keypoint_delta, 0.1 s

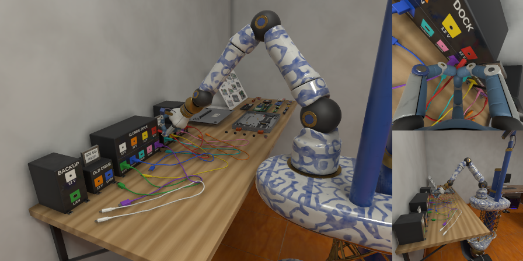R -155 382 1056, -67 65 34, 18 -30 94, 3, tips 0 -11 132, 6 4 131, -9 6 133. Base. Camera 494, -1 34 94, 100 4 0

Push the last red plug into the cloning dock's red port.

R493501503499497504497500495t500503498i501501501m501497499 B500500500
